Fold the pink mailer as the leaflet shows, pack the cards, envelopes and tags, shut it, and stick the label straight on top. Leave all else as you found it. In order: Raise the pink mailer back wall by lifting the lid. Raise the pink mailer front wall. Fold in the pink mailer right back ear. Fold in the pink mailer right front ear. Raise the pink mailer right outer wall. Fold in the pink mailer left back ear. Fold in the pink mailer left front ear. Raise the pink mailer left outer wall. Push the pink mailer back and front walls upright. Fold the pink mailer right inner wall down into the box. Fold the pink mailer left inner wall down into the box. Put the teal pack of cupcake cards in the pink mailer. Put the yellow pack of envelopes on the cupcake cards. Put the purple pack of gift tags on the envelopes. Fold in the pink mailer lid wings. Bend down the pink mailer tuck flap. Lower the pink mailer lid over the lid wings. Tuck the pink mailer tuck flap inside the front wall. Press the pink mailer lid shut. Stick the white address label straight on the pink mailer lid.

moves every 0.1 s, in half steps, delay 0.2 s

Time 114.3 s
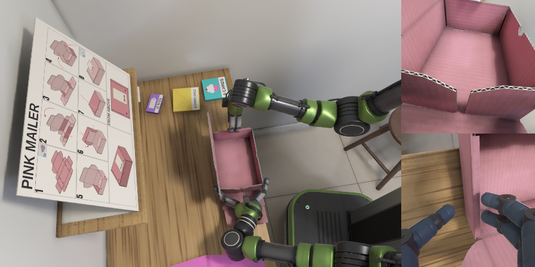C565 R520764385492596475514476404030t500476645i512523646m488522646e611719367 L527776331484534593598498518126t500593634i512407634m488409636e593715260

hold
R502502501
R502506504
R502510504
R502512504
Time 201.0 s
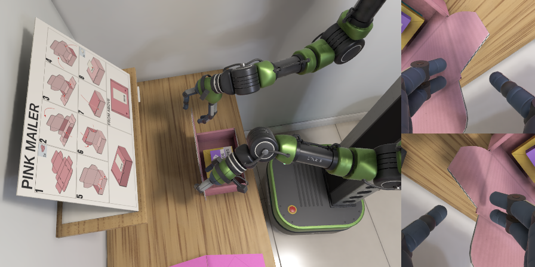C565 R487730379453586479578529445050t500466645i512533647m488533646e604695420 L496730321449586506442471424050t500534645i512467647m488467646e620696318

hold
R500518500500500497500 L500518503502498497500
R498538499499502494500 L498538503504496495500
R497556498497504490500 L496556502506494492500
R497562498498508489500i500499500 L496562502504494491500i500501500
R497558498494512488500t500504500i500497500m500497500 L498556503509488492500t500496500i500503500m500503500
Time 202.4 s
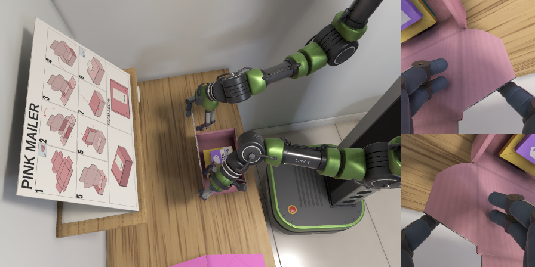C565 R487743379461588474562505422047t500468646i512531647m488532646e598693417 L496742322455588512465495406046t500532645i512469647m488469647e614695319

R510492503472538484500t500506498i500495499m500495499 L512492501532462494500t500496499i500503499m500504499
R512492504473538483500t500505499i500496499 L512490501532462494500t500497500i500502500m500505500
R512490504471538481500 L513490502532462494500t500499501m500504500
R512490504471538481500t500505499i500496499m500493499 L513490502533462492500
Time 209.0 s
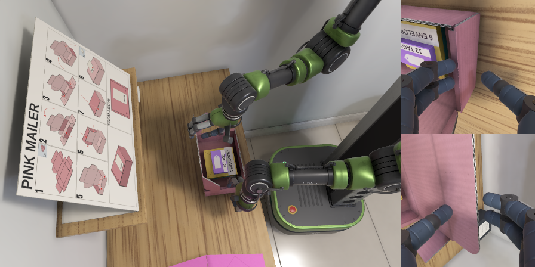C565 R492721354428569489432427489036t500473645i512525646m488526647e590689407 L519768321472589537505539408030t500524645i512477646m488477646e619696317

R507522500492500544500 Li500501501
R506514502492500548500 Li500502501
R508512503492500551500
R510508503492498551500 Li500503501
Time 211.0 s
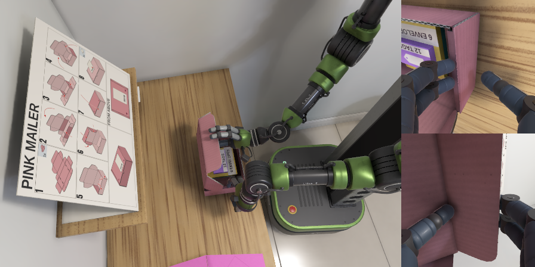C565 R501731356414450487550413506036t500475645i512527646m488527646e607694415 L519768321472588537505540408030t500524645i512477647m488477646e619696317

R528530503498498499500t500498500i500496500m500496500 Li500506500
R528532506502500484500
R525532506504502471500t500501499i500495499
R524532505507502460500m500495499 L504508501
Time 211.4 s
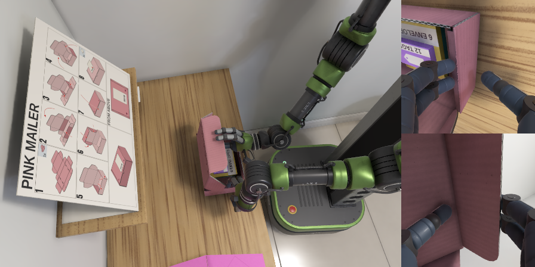C565 R505736356417446487553416508039t500472646i512527647m488527647e605694412 L519768321472588537505540408030t500524645i512477647m488477646e619696317

R521530505509502454500i500495499
R519528504508500452500
R513526502507500450500i500494499m500494499
R509522502508500449500
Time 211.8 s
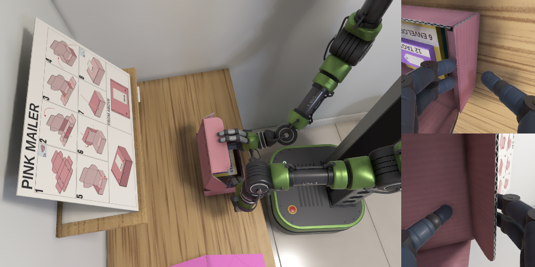C565 R508741357407466486534406504038t500473645i512528647m488528647e613696420 L519768321472588537505540408030t500524645i512477647m488477646e619696317

R504520501508500449500
R500518500509498447500
R496516499508498446500i500494498m500494498
R496512499506498448500 Li500506499
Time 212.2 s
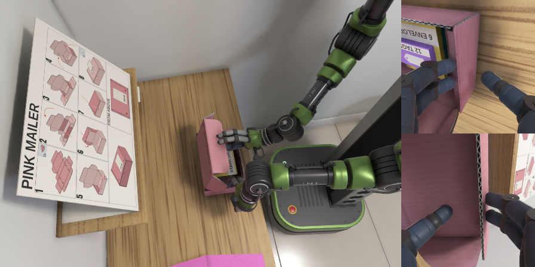C565 R509744357401491486509400501037t500473645i512527647m488527647e617696424 L519768321472588537505540408030t500524645i512477647m488477646e619696317

R506494499505498459500
R517474500504498471500 L504506501
R520452500 L504498501
R519436501501500488500i500496500m500496500 L504486501
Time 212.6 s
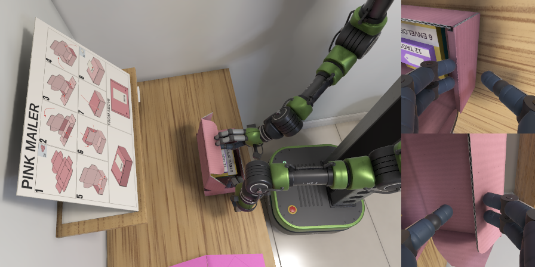C565 R509745357402514485487401498035t500473645i512524646m488525646e618696426 L519768321472588537505540408030t500524645i512477646m488477646e619696317

R517428500502500491500i500498500m500497500 L504470501
R523426502502500491500m500499500 L503456500499502502500i500504499
R541434505 L503460500i500500499
R557446510i500503500m500501500 Li500496500
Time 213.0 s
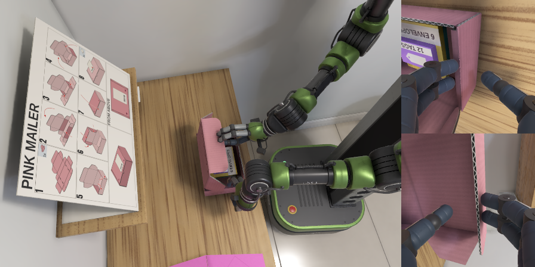C565 R512735357403519485481402497032t500473645i512522646m488522646e621696428 L519765321472589537505539408027t500524645i512482646m488477646e620696317

R553466509i500503501m500503501
Ri500504501m500504501 Li500496501
R515492503
Ri500501500
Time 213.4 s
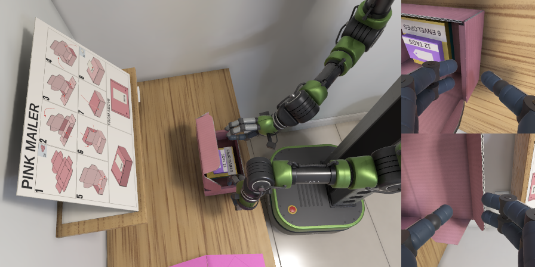C565 R519728358403521485479402497034t500473645i512525646m488524646e624696433 L520761321472589537504539408029t500524645i512478646m488477646e621696317

hold
hold
R495478514510494493500t500496500i500504500m500505500 L523492462501488498500t500505500i500495500m500495500
R485458527522486484500t500491500i500509500m500509500 L543484425502476497500t500512500i500488500m500488500
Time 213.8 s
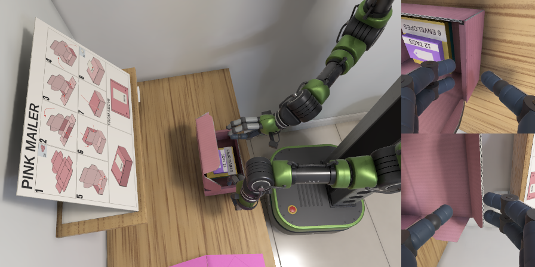C565 R519728358403521485479402497036t500473645i512526646m488526647e624696433 L519762321472589537504539408030t500524645i512477647m488477646e620696317

R479440539529480477500 L544466396506466492500
R478434543530476473500m500506500 L526448390507458490500
R478432546530474473500 L489424404507456490500m500496500
R473432550529472471500 L453406426506456492500
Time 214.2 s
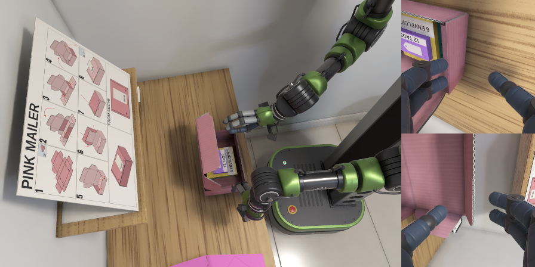C565 R517721363407532480471406483052t500465645i512534647m488534647e624696432 L524758308469589535518541411051t500535645i512467647m488467646e624696317

R467438555529470471500 L426394453504458498500
R457444558529470474500 L412390477499458504500
R446460560529470474500 L411394509498458513500
R437478558531470475500 L416400540497458520500
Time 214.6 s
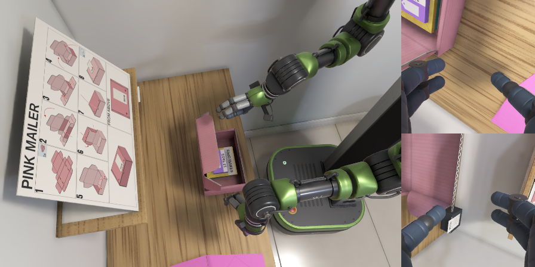C565 R512712371417549473461415464053t500464645i512534646m488535647e619696427 L515743298464588529539543419053t500536645i512465647m488465646e613695314

R430498550529468474500 L428412574503458522500
R427516541528466476500 L439426602510460520500
R428534526523466475500 L456440624518464513500
R433546513522464474500 L466452629524468505500
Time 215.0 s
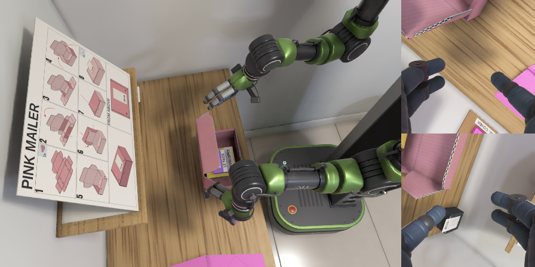C565 R502711378430564469458428445053t500464645i512534646m488535647e606695421 L503729306449584520552548429053t500536645i512465647m488465646e606694315

R441556496520464473500 L481466600519478501500
R449558482517466473500
R467544481513476480500
R482526487507486488500
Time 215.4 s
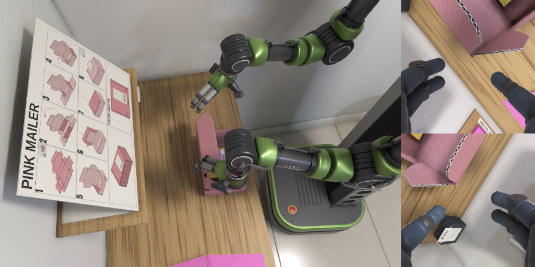C565 R492719379447577464461440430053t500464645i512534646m488535647e592691417 L498723323445581520560555442053t500536645i512465647m488465646e602693318

hold
hold
hold
hold
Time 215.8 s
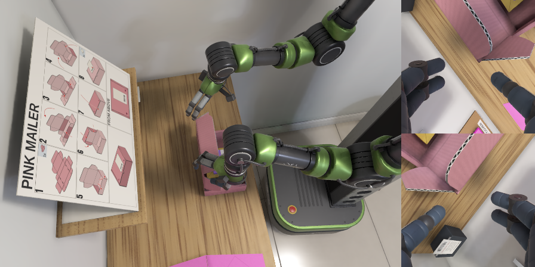C565 R490723377453581464462444426053t500464645i512534646m488535647e588690415 L498723324445581521560556443053t500536645i512465647m488465646e601693318

hold
hold
L500498500
L500498500
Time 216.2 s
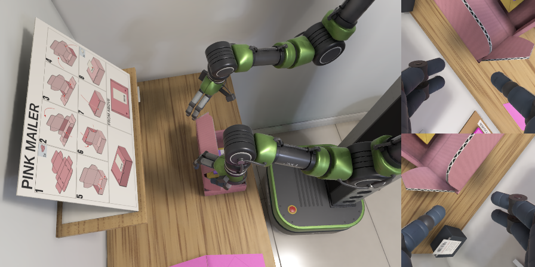C565 R490723377453580463462444426053t500464645i512534646m488535647e588690415 L498723324445581521560556443053t500536645i512465647m488465646e601693318

hold
hold
R498518499 L497520500
R494540498 L493540500
R491558498 L491558498
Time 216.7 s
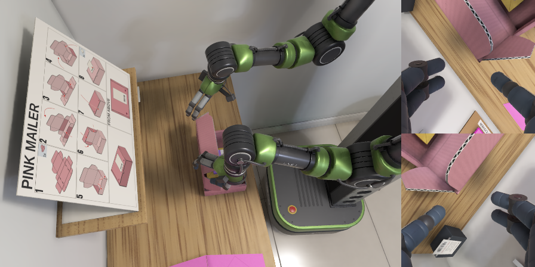C565 R490723377453580463462444426053t500464645i512534646m488535647e588690415 L498723324444581521560556443053t500536645i512465647m488465646e601693318

R491564498 L491564498
R493564500498504499500 L493564500503498500500
R498560499496506499500 L498560503504496501500
R511546496491514498500 L506546509509488502500
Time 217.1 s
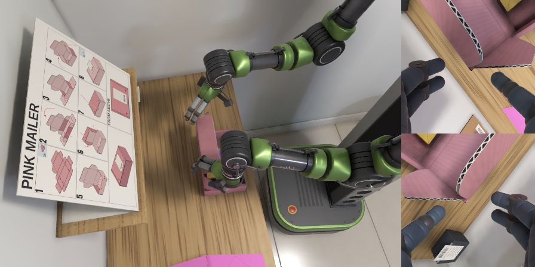C565 R488732377453580464462444426053t500464645i512534646m488535647e588690415 L496732323445581521560556443053t500536645i512465647m488465646e602693318

R523530492485522497500 L518530516510482503500
R531518488484524498500 L523518522511480506500
R535512486484522501500 L528512526511482508500
R540514487488512509500 L533516527505490514500
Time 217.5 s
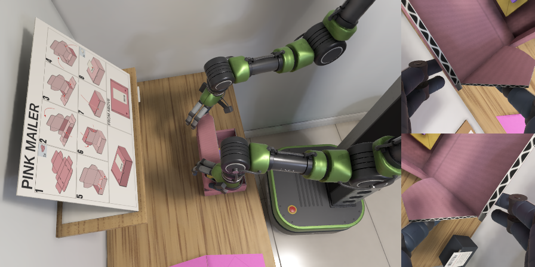C565 R490738376451579463455441433053t500464645i512534646m488535647e590691416 L497738325442579521563559450054t500536645i512465647m488465646e604694318

R544520488494504518500 L538520526500498520500
R549528491499496524500t500499500 L545528523492506524500
R552532496505490531500 L550534520487510528500
R554538500507488535500 L551538515483512530500
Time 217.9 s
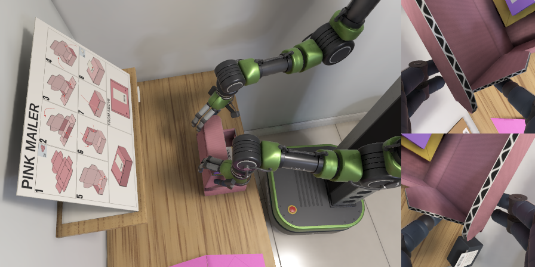C565 R495741374444574463456435438054t500464645i512534646m488535647e599693418 L502741329435574519560565453054t500536645i512465647m488465646e614695318

R553542502507486538500 L551542515482514531500
R548548503507488538500t500500501 L546546512482512534500
R543550502507488538500 L542550511482512534500t500501501
R538554506505490536500 L538554509483510533500
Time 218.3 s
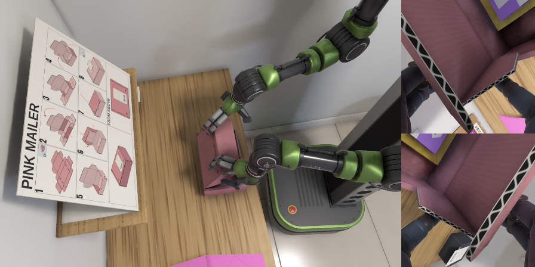C565 R503747374434564461473431433055t500463645i512535646m488535647e612696423 L509747331425564518546569444054t500536645i512465647m488465646e628696317

R536552509505490534500 L535552503485510531500
R532542521t500501500 L536542492
R529530531502496514500 L537530477493504512500t500499500
R527526537 L539526471
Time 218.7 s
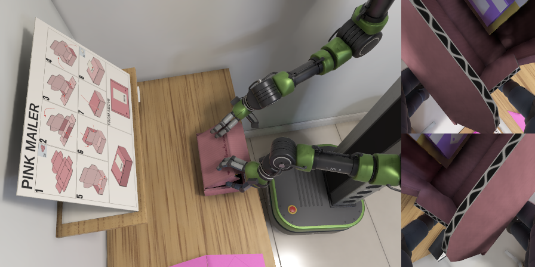C565 R508755375425553460488430430055t500463646i512536647m488535647e621696428 L514755331417553517531570436056t500537646i512464647m488465646e638695314

R529530539i500497500 L539530471i500502500
R525536531 L534536481i500503500
R523542522i500496500 L528540489
R517540515i500495500 L520538493i500504499
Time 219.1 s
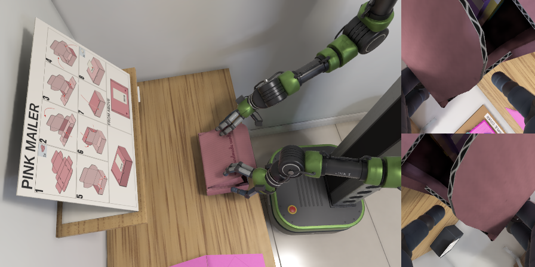C565 R512759380424551459491430429056t500464646i512538647m488535647e626696431 L520759327416551517529570435056t500537646i512463647m488465646e643694314

R511530508501500498500 L512530494i500505499
R499500504501500496500i500494499 L499500494501500496500
R484468501502500491500 L486468495502500491500
R468442499502500487500i500494499 L470442493502500487500i500504500
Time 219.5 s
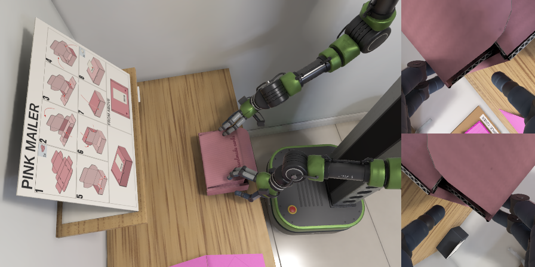C565 R514764382425552459490430429055t500464646i512537647m488535647e626696431 L522764326416551517530570435055t500537646i512464646m488465646e644694314

R458430499502500484500 L460430490502500484500i500501500
R449428502504500481500 L452430484503500480500i500499500
R442432507504500478500i500499500 L448432476504500478500i500498500
R435438517503500475500i500502500 L445438464505500474500
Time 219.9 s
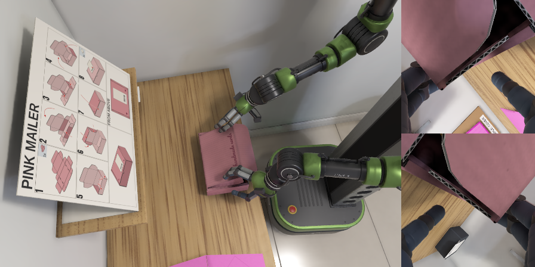C565 R508755382429558460485432429053t500464646i512532646m488535647e622696429 L517755324420558517535568436053t500537646i512467646m488465646e639695315

R434446526505500474500i500503500 L446446455505500474500
R451462523503500480500 L460460463503500480500
R472476514 L478476476
hold
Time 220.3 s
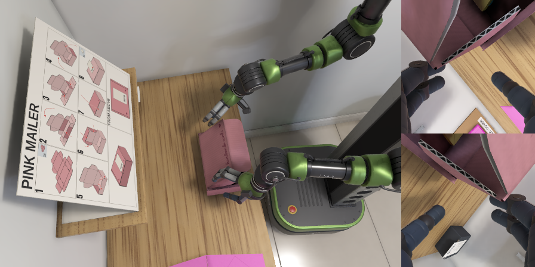C565 R499747385437567461476436427054t500464646i512533646m488535647e611696424 L508747319428567518544564437054t500537646i512466646m488465646e627696317

L500494497501500498500
L503496500
hold
hold
